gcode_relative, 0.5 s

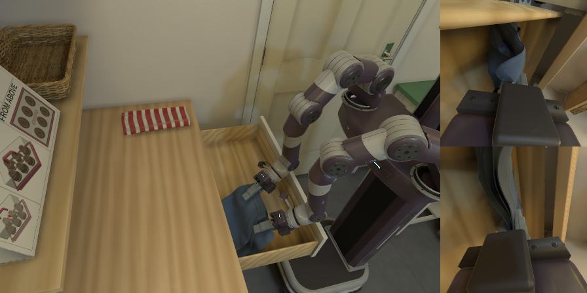R 471 -98 762, 79 24 -56, 57 3 82, 11. L 474 47 762, 79 -16 -59, 59 -3 81, 9. Base. Camera 813 518 1755, -22 -66 -72, -97 24 7

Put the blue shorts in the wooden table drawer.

T1 G91 G1 X-22.0 Y-1.1 Z-28.2 A0.0 B12.2 C-0.1 S6.0
T2 G91 G1 X-22.8 Y-1.5 Z-28.0 A-0.3 B12.0 C-0.2 S4.7
